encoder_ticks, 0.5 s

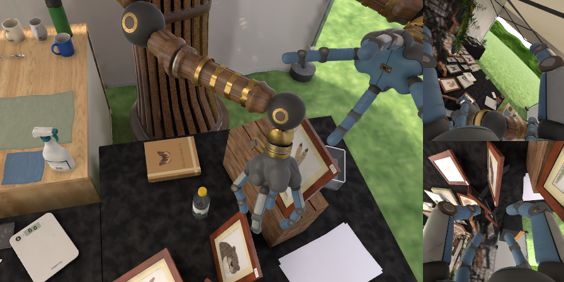R joints 11 48 -50 59 9 -79 -4, 927 -162 378, 42 -24 -87, 77 61 20, 84, tips 0 -52 179, 52 0 179, 0 52 179, -52 0 179. L joints -38 82 96 71 -4 -106 73, 906 -70 750, 29 -95 -12, -8 -15 99, 195, tips 0 110 179, 145 0 158, 0 -110 179, -145 0 158. Torso joints 598. Camera 1116 -469 1154, -47 30 -83, 44 89 7
2178,2594,1477,2722,2152,1148,2005,84,0,-52,179,52,0,179,0,52,179,-52,0,179,1620,2984,3137,2856,2001,842,2874,195,0,110,179,145,0,158,0,-110,179,-145,0,158,598

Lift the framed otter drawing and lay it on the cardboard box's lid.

2178,2596,1471,2717,2156,1153,2008,84,0,-52,179,51,0,179,0,51,179,-52,0,179,1621,2982,3139,2854,2001,843,2872,195,0,110,179,146,0,157,0,-110,179,-146,0,157,557
